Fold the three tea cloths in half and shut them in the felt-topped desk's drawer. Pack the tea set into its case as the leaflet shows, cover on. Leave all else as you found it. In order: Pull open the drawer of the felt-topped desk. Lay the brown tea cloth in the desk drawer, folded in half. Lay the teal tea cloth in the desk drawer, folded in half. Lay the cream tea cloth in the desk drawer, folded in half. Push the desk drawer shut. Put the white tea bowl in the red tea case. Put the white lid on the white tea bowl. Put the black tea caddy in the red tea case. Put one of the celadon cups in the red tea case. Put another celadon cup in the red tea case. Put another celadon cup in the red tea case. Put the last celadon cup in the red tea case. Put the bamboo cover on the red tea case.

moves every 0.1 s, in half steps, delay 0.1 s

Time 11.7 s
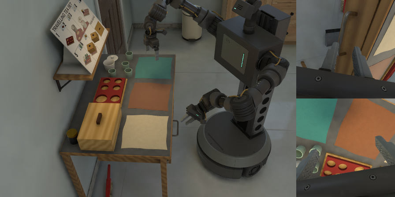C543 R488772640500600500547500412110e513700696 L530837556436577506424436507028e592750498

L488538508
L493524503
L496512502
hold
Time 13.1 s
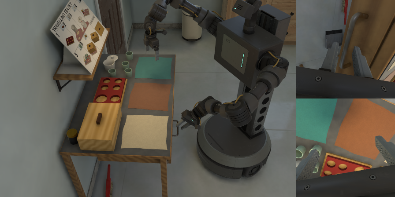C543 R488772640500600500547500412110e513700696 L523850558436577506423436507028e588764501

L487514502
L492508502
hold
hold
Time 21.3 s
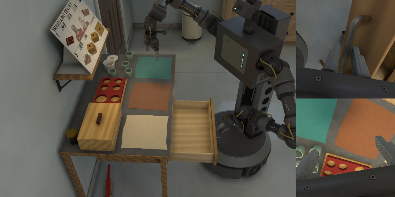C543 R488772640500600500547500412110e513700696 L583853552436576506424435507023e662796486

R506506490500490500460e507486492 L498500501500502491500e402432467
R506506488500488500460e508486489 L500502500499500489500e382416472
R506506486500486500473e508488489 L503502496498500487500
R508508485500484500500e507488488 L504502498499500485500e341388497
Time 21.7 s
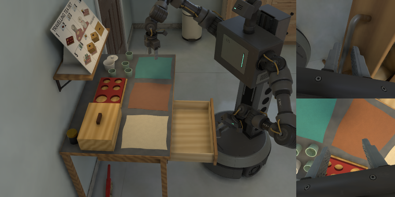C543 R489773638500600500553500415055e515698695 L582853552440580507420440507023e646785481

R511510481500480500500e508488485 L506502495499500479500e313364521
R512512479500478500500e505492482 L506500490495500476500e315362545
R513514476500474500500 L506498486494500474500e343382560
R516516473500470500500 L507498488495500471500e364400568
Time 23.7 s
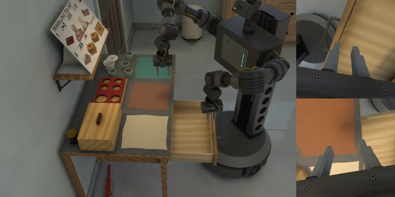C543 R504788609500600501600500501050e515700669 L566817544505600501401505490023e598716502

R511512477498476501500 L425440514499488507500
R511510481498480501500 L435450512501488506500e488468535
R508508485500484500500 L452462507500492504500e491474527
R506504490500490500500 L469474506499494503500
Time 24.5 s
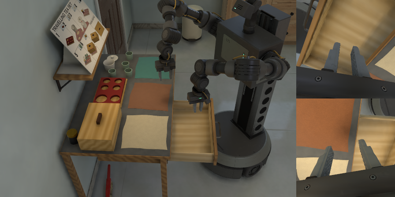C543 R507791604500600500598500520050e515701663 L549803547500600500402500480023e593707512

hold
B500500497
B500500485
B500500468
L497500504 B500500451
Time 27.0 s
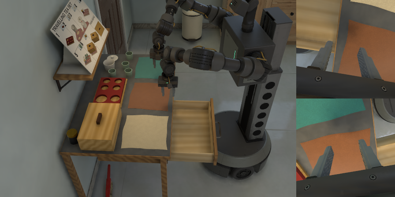C543 R498801643500600500599500486050e527709694 L508808586501600500401501514050e547713544

R466554457 L409530519e468540573
R468554460 L413530517e472546571
R469554468498498501500 L424534517e473558564
R474554477 L440538513e477562553
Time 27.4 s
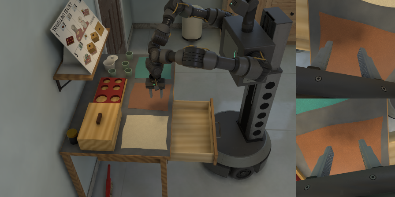C543 R490813633500600500599500486050e523721680 L488815590501600500401501514050e539725562

R478552486 L460544508e482560536
R483550493 L473546504e485558525
R486544498 L481546502e490548516
R489540501e490540494 L487540500
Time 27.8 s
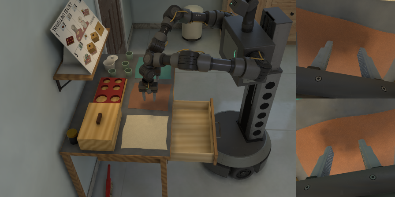C543 R486822631501600500599499487050e522727677 L481822591501600500401501515050e536734567

R492530502e492532497 L491528500
R496518500e495522498 L495518503
R498508501 L498508501501498502500
L500504500
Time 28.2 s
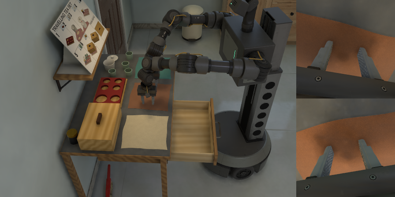C543 R484829631500600500599500487050e520733676 L479829592500600500401500514050e535740570

hold
hold
hold
hold
R500500500 L500500500
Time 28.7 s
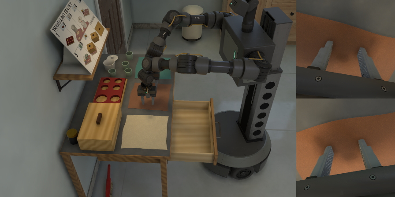C543 R484829631500600500599500487050e520734676 L479829591500600500401500514050e535740569

R499504498 L500504500
R499508498500502500500 L500508500
R500510500 L502510499
R500508500 L502508499500502500500
R500506500 L500506500
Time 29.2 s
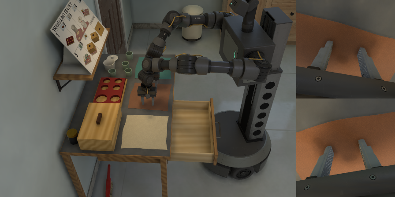C543 R484830631500600500599500486050e520735676 L479830591500600500401500514050e535741569

L500504500
hold
hold
R500504500500500500497 L500504500499500498497
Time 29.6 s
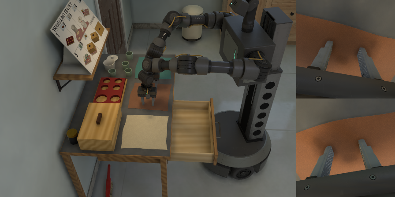C543 R484831631500600500599500486050e520735676 L479831591500600500401500514050e535741569

hold
hold
R500504500500500500497 L500504500500500500497
hold
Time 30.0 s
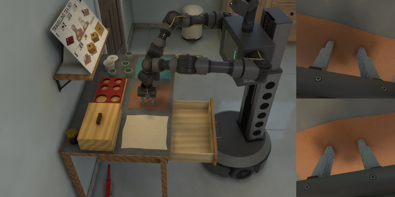C543 R484831631500600500599500486045e520735676 L479831591500600500401500514044e535741570

R500504500500500500497 L500504500500500500497
hold
R500504500500500500497 L500504500500500500497
hold
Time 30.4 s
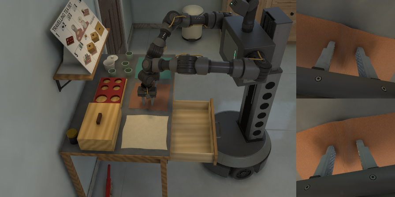C543 R484831631500600500599500486039e520735676 L479831591500600500401500514039e535741570

R500504500500500500497 L499504498500500500497
hold
R498504501500500500497 L499504498500500500497
hold
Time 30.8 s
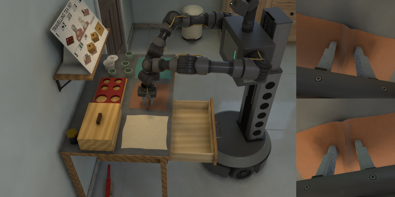C543 R484831631500600500599500486034e520735676 L479831591500600500401500514034e535741569

R498504501502500499497 L500504500500500500497
hold
R500504500500500500497 L500504500500500500497
hold
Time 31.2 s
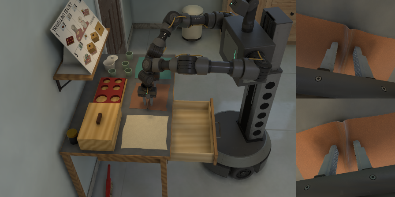C543 R484831631500600500599500486028e520735675 L479831591500600500401500514028e535741569

R500504500500500500497 L499504498500500500497
hold
R500504500500500500497 L499504498500500500497
hold
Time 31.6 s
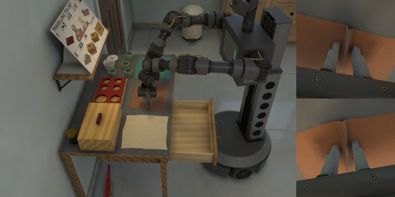C543 R484831631500600500599500486023e520735676 L479831591500600500401500514023e535741569

R498504501500500500497 L498504501499500498497
hold
R498504501500500500497 L500504500500500500497
hold
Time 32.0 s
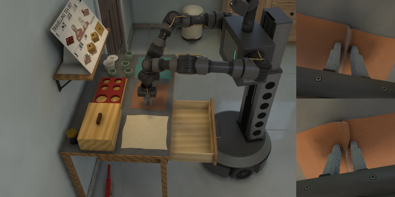C543 R484831631500600500599500486017e520735676 L479831591500600500401500514017e535741570

R500504500500500500497 L500504500500500500497
hold
R500504500500500500497 L500504500500500500497
hold
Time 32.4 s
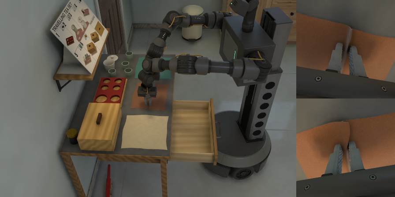C543 R484831631500600500599500485012e520735676 L479831591500600500401500514012e535741569

R498504501500500500497 L499504498500500500497
hold
R498504501500500500497 L500504500500500500497
hold
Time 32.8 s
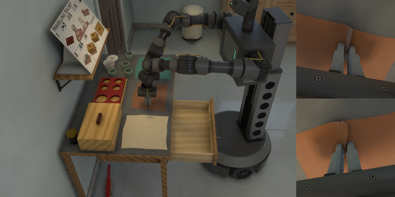C543 R484831631500600500599500485004e520735676 L479831591500600500401500515003e535741569

L500504500
hold
hold
R500500500500500500497 L500500500
R500494500 L500494500
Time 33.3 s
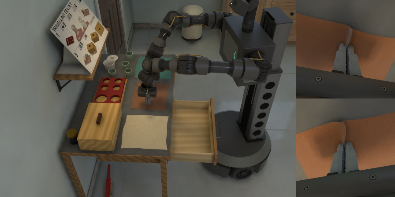C543 R484831631500600500599500485002e520735676 L479831591499600500401499514003e535741569

R498484501 L500484500
R500474500500500500508 L500474500
R500464500 L500464500
R500460500 L500460500
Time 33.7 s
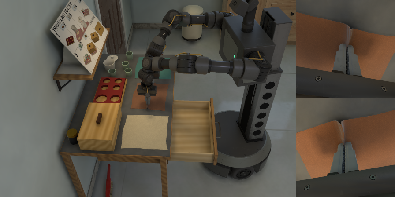C543 R484827631500600500599500485002e520733676 L479827591500600500401500515003e535739569

R500458500 L500458500
R501460502 L502460499
R500458500 L500458500
R500458500 L500458500
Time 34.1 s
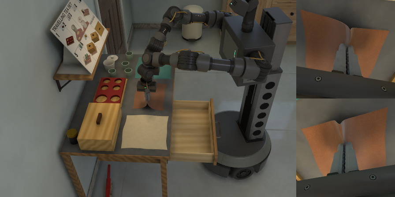C543 R484818631500600500599500485002e522727677 L479818591500600500401500514003e536733569

R500458500 L500458500499500498500
R502460499 L502460499
R504460500 L504460500
R507460501 L507460501
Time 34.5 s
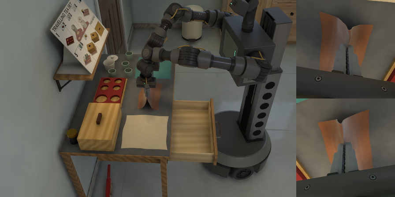C543 R484811631500600500599500485002e523723677 L479811591500600500401500514003e537729570

R517462498e512466503 L517462498
R525464497 L525464497
R534466497 L533466495
R540468496 L540468496
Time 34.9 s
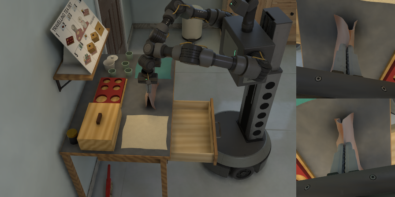C543 R489803630500600500599500485002e526715679 L483803591500600500401500514003e540721566

R539472497 L539472497e518462460
R534476497 L534474497
R526482499 L525482497
R517488498 L517488498
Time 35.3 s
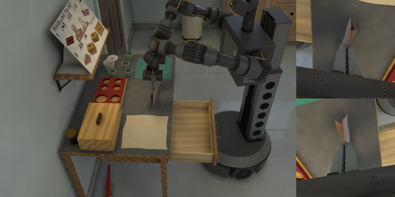C543 R496798630500600500599500485002e527711682 L490798590500600500401500515003e543715559

L509494500
hold
R502500499
hold
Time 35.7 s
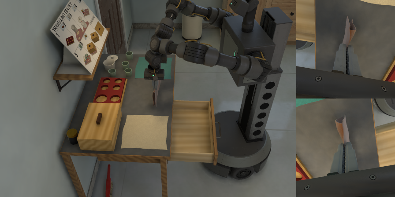C543 R496797630500600500599500485002e527711682 L491797590500600500401500514003e543714558

hold
hold
hold
hold
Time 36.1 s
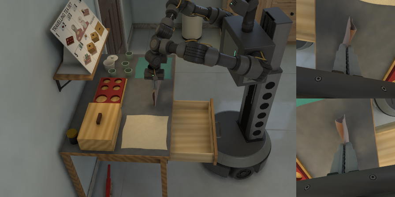C543 R497797630500600500599500485002e527710682 L491797590500600500401500514003e543714558

hold
hold
hold
hold
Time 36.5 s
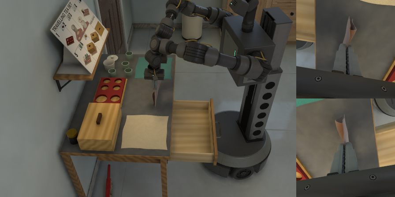C543 R497797630500600500599500485002e527710682 L491797590500600500401500514003e543714558

hold
B500500501
B500500510
B500500526
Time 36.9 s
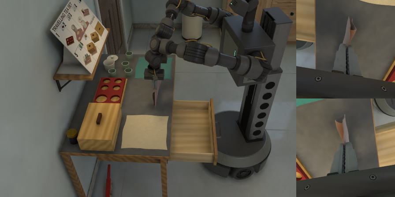C543 R497797629500600499599500486002e527710681 L491797589500600499401501514003e544714557

L500500496 B500500544
R502500495 L503500492 B500500557
R502500495503498501500 B500500564
B500500564
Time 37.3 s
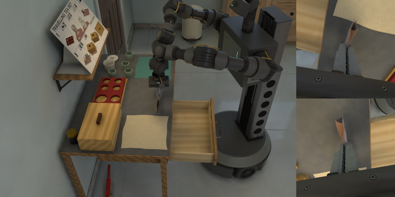C543 R500797607500600500600500502002e521711664 L500797567501600500400501498003e557714544

R500498500 B500500559
B500500547
R499498503 L499500503 B500500531
hold
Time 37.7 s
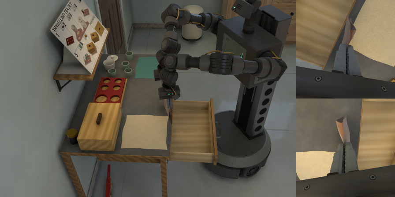C543 R505797588500600501599500516002e519710649 L511797549500600500401500485002e569714534

R498500505 L498500505
R498500505497502499500
R499500503
R502500499500500500500
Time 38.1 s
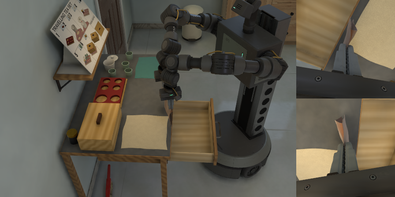C543 R505797588500600499599500516002e519710647 L512797549501600500401500484002e571714533

R502500499
hold
hold
hold
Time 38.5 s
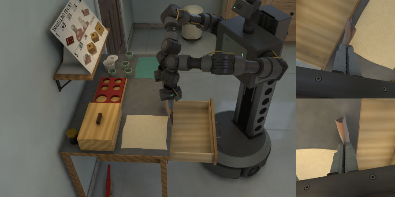C543 R505797588500600500599500516002e519710647 L512797548501600500401500484002e571714533

hold
hold
hold
hold
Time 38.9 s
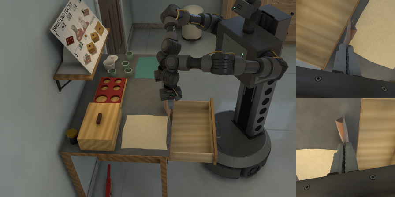C543 R505797588500600500599500516002e519710647 L512797548500600500401500484002e571714533

hold
hold
R507500501500502500500 L504500500500502500500
R514502502500506500500 L507502501500506500500
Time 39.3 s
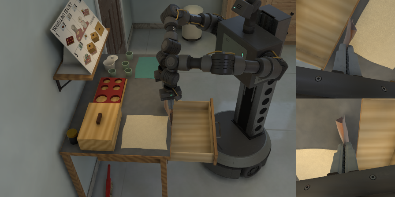C543 R505797588500600500599500516002e519710647 L512797548501600500401500484002e571714533

R529504504500510500500 L515504504500510500500
R540506505500514500500 L520506506500514500500
R552508506500516500500 L527506505500516500500
R559510507500520500500 L531508505501520502500
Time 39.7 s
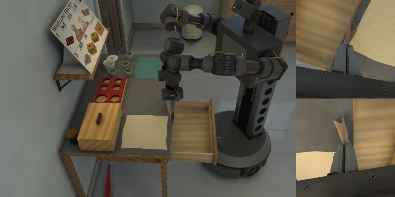C543 R513798589499600500600501507002e518711648 L516798549501600500400501493003e573714530

R561512506499520498500 L531512505501520502500
R556514506501518497500 L530516503500518500500
R547522506502514499500 L526524503502516499500
R539534503502512499500 L521532503502512499500
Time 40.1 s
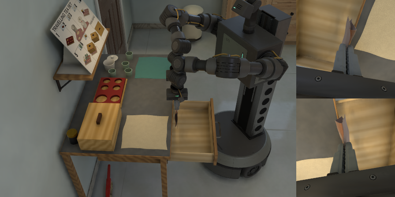C543 R523801590500600500600500496002e517712649 L521801550500600500400500504003e575713526

R528544502e493524490 L516544501
R516552501e492528488 L512550501500502500500
R510556502e490532489 L511556499
R509558500 L509558500
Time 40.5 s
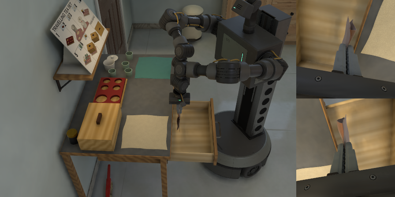C543 R528810590500600500600500492002e516717646 L524810550500600500400500509003e576718522

R511558499 L509560500
R510558497 L510558497
R510554497 L510554497
R511552499 L511552499
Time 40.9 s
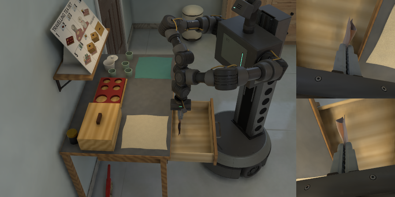C543 R530823590500600500600500492002e514727643 L526823550500600500400500509003e573727519

R513546500 L515546499e496524495
R517540498 L517540498
R521532499 L521530499
R526526499 L526526499
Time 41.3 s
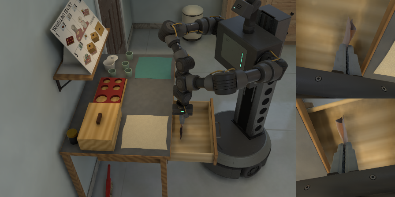C543 R533831589500600500600500492002e513733640 L529831550500600500400500509003e573732518

R526522499 L525522497
R526520499500502500500e506510486 L526520499
R528520498 L528520498
R530518497 L530518499
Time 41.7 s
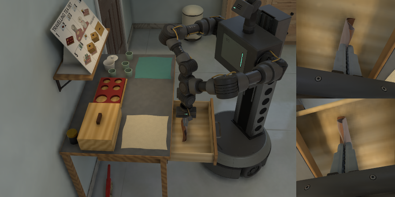C543 R537835589500600500600500491002e514736638 L534835549500600500400500509003e574734515

R530518499 L530518497
R528518498 L528518498
R526520499 L526520499
R526522499 L526522499
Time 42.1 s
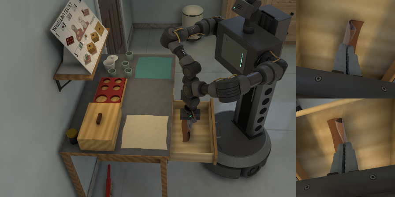C543 R544839588500600500600500491002e516739634 L540839549500600500400500509003e577737512

R526524499 L525524497
R525524497 L525524497
R526524499 L525522497
R526522499 L526524499
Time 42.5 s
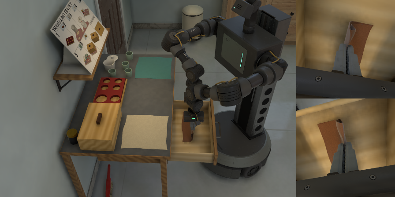C543 R549844588500600501600500491002e518744630 L545844548500600500400500509003e578740509

R526522499 L526524499
R525524497 L525524497
R523524498 L525522497
R524522499 L526522499
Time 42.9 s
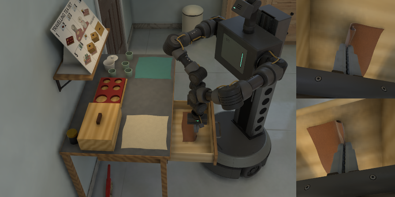C543 R554849587500600500600500491002e520748627 L550849548500600500400500509003e579744507

R526524499 L526524499e504512494
R523524498498500501500 L523524498
R525524497 L525524497
R525522497 L526522499
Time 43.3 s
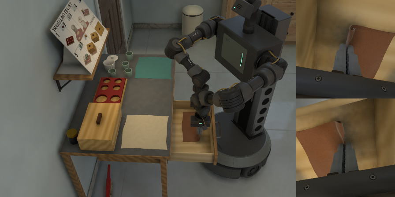C543 R558853587500600500600500491002e522751625 L554853547500600500400500509003e580745506

R523520498e510532489 L523520498
R520518499e505534496 L519518498e508524489
R513512500e504526498 L513514500e509524491
R509508500 L509508500e507524492
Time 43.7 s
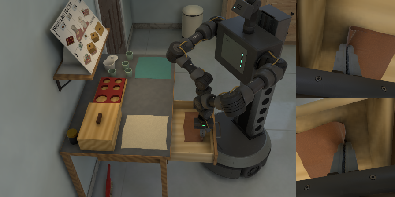C543 R562857587500600500600500491002e523757623 L559857547500600500400500509003e581749504

L504504500e507516492
hold
hold
hold
